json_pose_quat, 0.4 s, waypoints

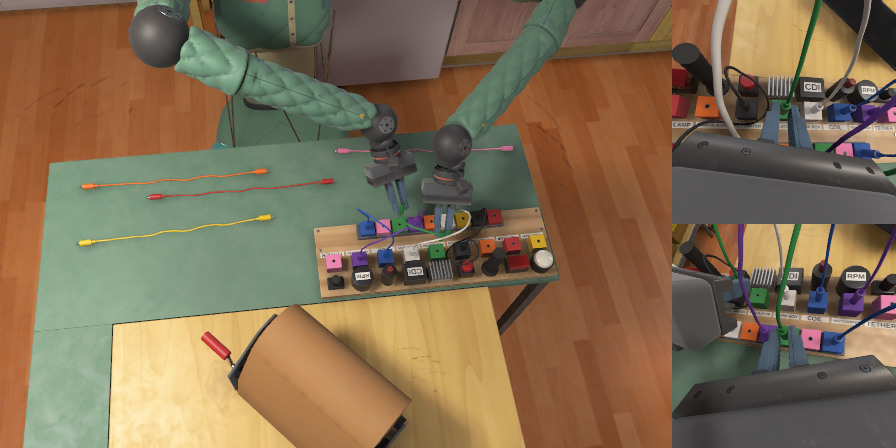R 787 259 110, 66 22 -72, 32 -95 1, 13. L 862 347 107, 69 -11 -72, -16 -99 0, 13. Base. Camera 1468 -5 1451, -43 7 -90, 11 99 2
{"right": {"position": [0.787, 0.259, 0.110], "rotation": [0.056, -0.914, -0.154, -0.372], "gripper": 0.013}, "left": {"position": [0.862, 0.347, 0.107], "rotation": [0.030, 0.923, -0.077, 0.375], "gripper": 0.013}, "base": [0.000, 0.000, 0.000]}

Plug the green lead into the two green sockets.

{"right": {"position": [0.793, 0.260, 0.090], "rotation": [0.056, -0.913, -0.153, -0.374], "gripper": 0.000}, "left": {"position": [0.874, 0.346, 0.089], "rotation": [0.033, 0.921, -0.069, 0.381], "gripper": 0.000}}
